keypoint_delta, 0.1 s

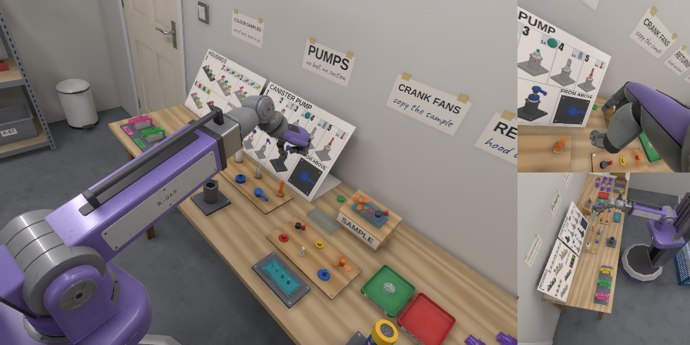R 161 530 760, 12 98 17, 96 -16 22, 22, tips 15 19 122, 16 76 123, 6 37 86, -8 31 78, -18 32 70. Base. Camera 745, 6 63 78, 100 -10 0

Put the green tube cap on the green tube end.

R547515475503495525505495511t500500500i500500500m500500500r500500499l500501500 B500500500
